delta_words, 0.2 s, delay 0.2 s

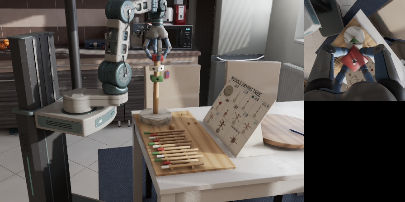R 31 318 1574, 1 100 0, 98 -1 19, 47, tips 0 -33 156, 33 0 156, 0 32 157, -33 0 156. Base. Camera 1439, 0 34 94, 100 -1 0

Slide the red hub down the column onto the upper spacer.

R away 1 tipaway 0 open 7t500495500i505500500m500505500r495500500 B500500500
